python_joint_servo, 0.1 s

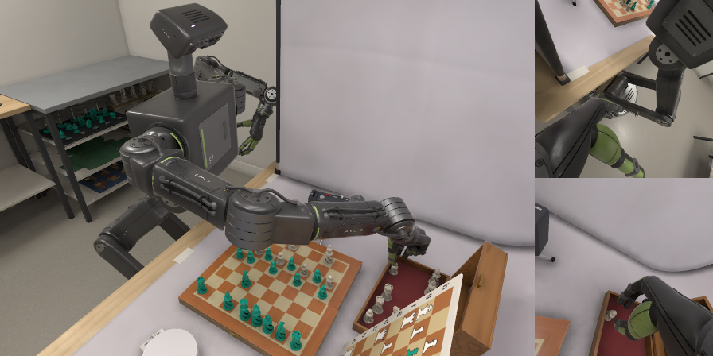R joints 90 22 -104 62 115 -44 -31, 619 -60 817, 1 0 -100, 50 87 1, 23, tips 15 28 125, 24 65 126, 6 66 125, -10 40 66, -21 39 59. L joints 85 137 -106 137 112 -99 -20, -15 347 856, -85 -20 -48, -49 63 60, 96, tips 15 12 123, 21 -106 124, 4 -106 125, -13 -107 122, -28 -104 102. Torso joints 315. Base. Camera 527 -740 1453, -30 78 -55, 94 35 -1
right.servo_j([1.577, 0.392, -1.816, 1.075, 2.014, -0.768, -0.542])
right.gripper.move(0.023)
right.move_thumb(0.015, 0.028, 0.125)
right.move_index(0.024, 0.065, 0.126)
right.move_middle(0.006, 0.066, 0.125)
right.move_ring(-0.010, 0.040, 0.066)
right.move_little(-0.021, 0.039, 0.059)
left.servo_j([1.484, 2.390, -1.848, 2.393, 1.956, -1.729, -0.342])
left.gripper.move(0.096)
left.move_thumb(0.015, 0.012, 0.123)
left.move_index(0.021, -0.106, 0.124)
left.move_middle(0.004, -0.106, 0.125)
left.move_ring(-0.013, -0.107, 0.122)
left.move_little(-0.028, -0.104, 0.102)
torso.move(0.315)
base.move(0.000, 0.000, 0.000)

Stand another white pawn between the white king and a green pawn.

right.servo_j([1.545, 0.391, -1.817, 1.074, 2.001, -0.741, -0.549])
right.move_thumb(0.014, 0.028, 0.125)
right.move_index(0.024, 0.066, 0.125)
right.move_ring(-0.010, 0.041, 0.065)
left.servo_j([1.482, 2.387, -1.858, 2.391, 1.948, -1.720, -0.344])
torso.move(0.318)
